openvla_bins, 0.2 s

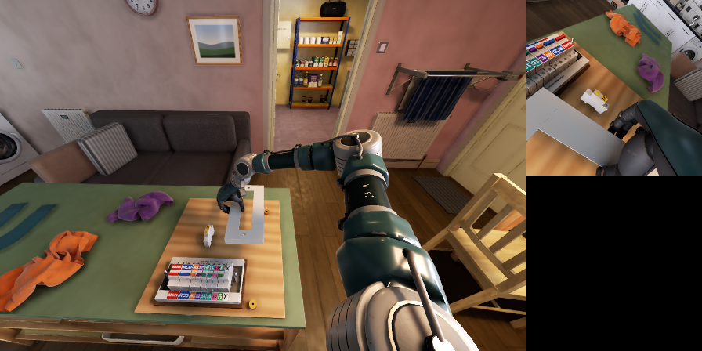R -125 138 704, 15 77 62, -99 11 10, 39, tips 14 6 124, 22 60 125, 5 59 123, -10 40 66, -22 39 59. Base. Camera 1491, 0 -78 -63

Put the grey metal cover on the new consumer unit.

123 128 112 129 148 154 64 128 128 128 128 128 128 128 128 128 128 128 128 128 128 128 128 128 128
